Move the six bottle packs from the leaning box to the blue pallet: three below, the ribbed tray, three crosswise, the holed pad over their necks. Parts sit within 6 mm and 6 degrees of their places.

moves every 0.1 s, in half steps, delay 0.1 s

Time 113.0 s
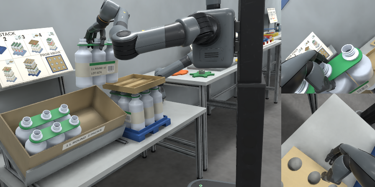C516 R519648711448571548552571453032t517523624i526571625m506571625r487540567e599554667 L444526588484599504573514433038t517483623i526426625m506430624r485423620e485519485

L610490569495500497500
L613490563497500497500
L615490562497500497500
L615490559
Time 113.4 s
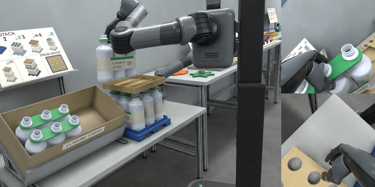C516 R519648711448571548552571453032t517523624i526571625m506571625r487540567e599554667 L469524603487599500574510433038t517483623i526426625m506430624r485423620e482516501

L615492559497502497500
L610494556e510472584
L592500547499500498500e513458560
L566510533e509466540
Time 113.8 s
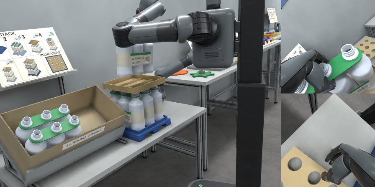C516 R519648711448571548552571453032t517523624i526571625m506571625r487540567e599554667 L493523615488599498574508433038t517483623i526426625m506430624r485423620e483512519

L538524520e506488522
L518532508
L504520502
L500504500
